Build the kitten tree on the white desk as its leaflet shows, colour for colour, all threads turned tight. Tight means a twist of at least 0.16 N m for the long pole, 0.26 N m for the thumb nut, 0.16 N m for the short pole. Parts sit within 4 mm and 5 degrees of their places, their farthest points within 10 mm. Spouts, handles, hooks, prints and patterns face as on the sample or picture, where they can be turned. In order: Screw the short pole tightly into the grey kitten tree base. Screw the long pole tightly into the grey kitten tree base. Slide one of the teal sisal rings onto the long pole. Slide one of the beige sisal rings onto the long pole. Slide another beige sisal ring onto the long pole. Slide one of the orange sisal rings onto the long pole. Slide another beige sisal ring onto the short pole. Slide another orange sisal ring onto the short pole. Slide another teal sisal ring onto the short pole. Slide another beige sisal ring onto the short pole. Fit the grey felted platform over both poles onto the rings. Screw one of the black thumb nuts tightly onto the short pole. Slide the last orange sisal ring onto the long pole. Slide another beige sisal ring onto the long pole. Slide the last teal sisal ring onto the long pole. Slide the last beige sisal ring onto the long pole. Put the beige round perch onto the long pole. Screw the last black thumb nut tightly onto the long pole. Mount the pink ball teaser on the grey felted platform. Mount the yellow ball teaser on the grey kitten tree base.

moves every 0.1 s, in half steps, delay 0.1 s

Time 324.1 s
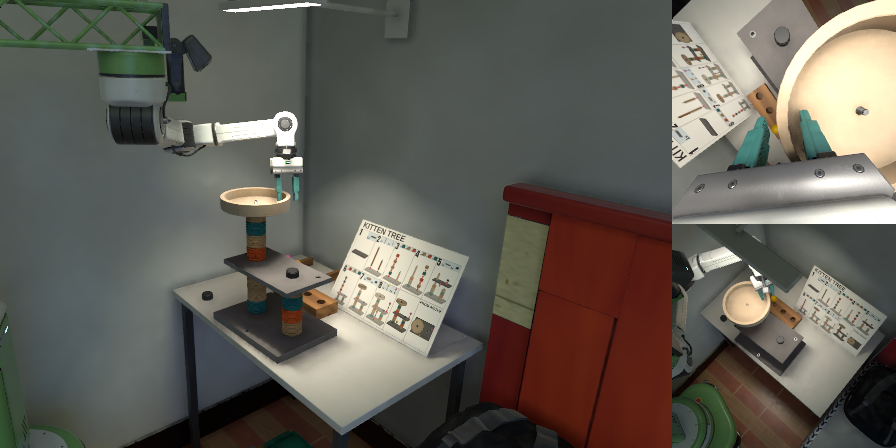C518 R466605626506598480405500470042e381559633

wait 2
R500476500
R497452503500500500516
R480438524502504500500
R461442547502510500500
R444462567504516501500
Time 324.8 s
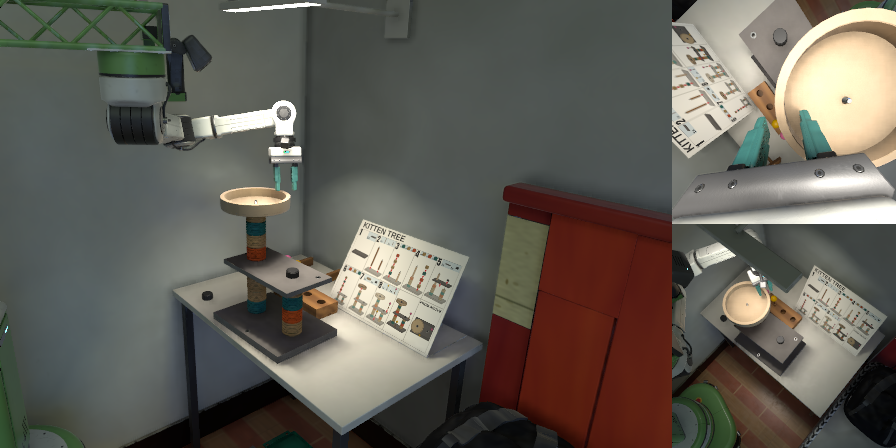C518 R464595629505598481404500472042e381555634

R435490580504520501500e453476500
R431508587504522501500
R432520585504522501500
R435534582506524501500
R438548576506526501500e469504493
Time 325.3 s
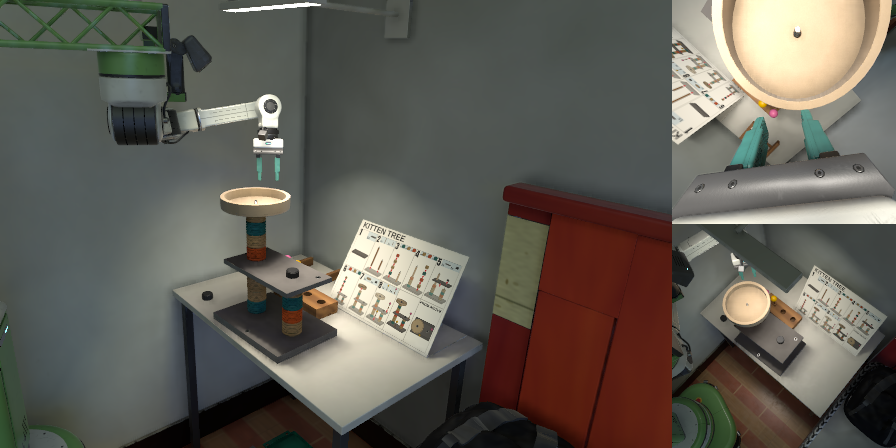C518 R447595650502599483400500490050e369550634

R444564567506526499500
R452578559506526499500
R463592545506524499500
R472600533506524501500e498536491
R479604520506522499500e498540489
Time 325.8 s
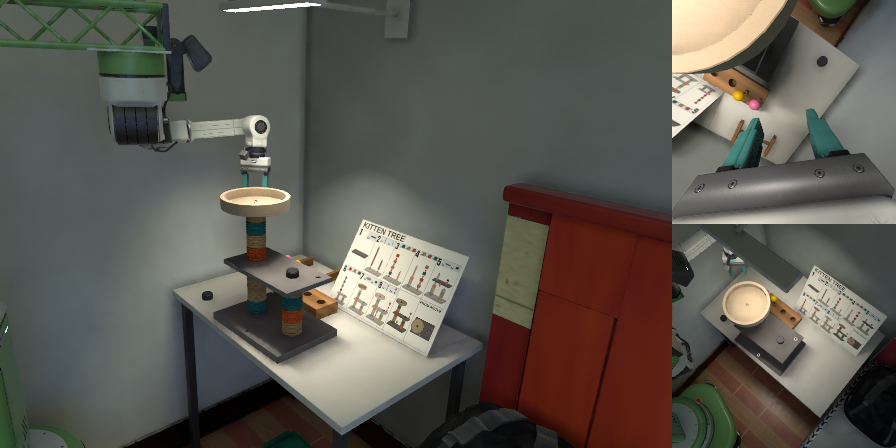C518 R433618666498599488401500515058e363558631

R481606512504522499500e499544487
R477606503504520499500
R472604498504520499500
R465602492505522497500
R458598487505522497500e471544473
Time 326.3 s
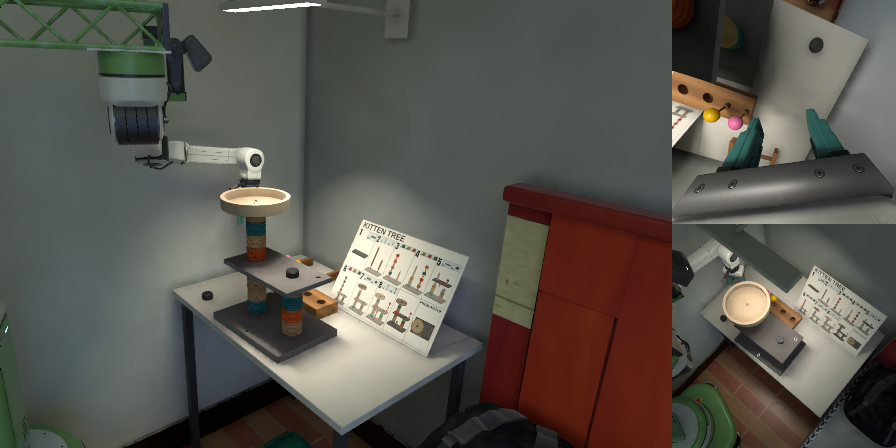C518 R428643667497600492405500532058e362568628

R451594481504520499500e464538469
R448590476504520499500e462538467
R443588471504522499500e459540462
R438584468505522497500e456538459
R434580465505520497500e452534457
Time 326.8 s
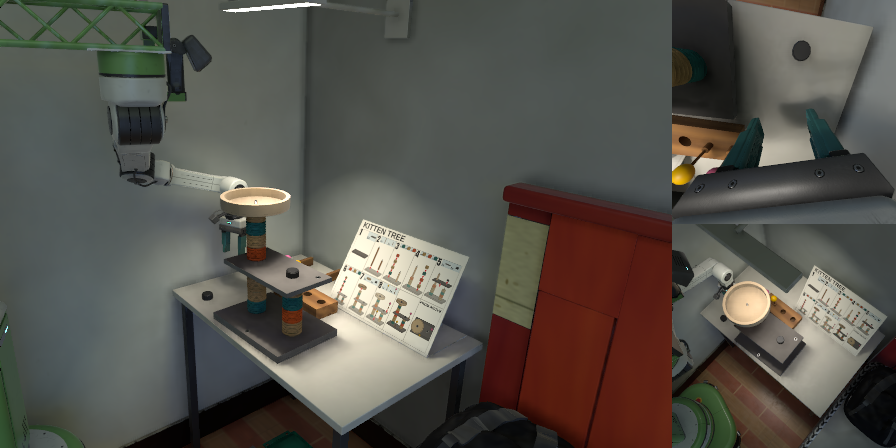C518 R412670661498600497415500552058e351582617

R433576463505520497500
R433574461502520498500
R436568463502518498500
R449556470502514498500
R464538480502510498500
